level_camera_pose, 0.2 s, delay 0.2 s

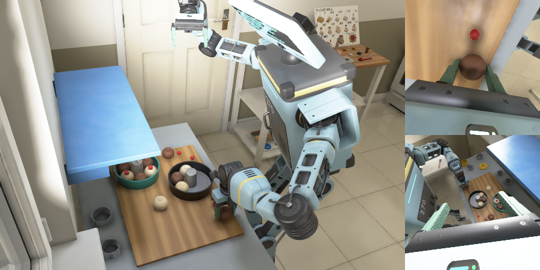R -13 531 1288, 10 57 -82, -99 -1 -13, 110. L 150 1016 870, 0 100 -1, 91 0 42, 56. Base. Camera 1052, 4 60 80, 100 -6 0
R497633572510557418401499487110 L537754468500600499591500542056 B500500500

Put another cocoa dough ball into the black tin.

L537754468500600499591500542049
